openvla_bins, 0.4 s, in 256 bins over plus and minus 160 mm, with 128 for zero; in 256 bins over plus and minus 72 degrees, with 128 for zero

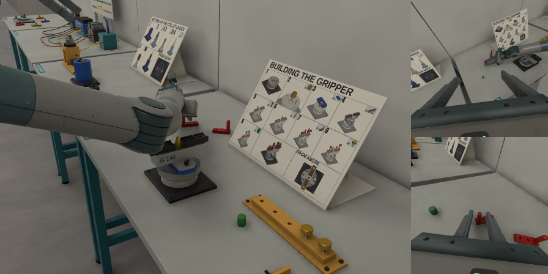R -79 -73 1337, 9 15 98, 99 5 -10, 38. L -418 -391 1175, 74 53 42, 15 47 -87, 128. Base. Camera 1353, 0 -90 -43

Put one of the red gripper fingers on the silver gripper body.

128 128 128 128 128 128 0 128 128 128 128 128 128 255 128 128 128
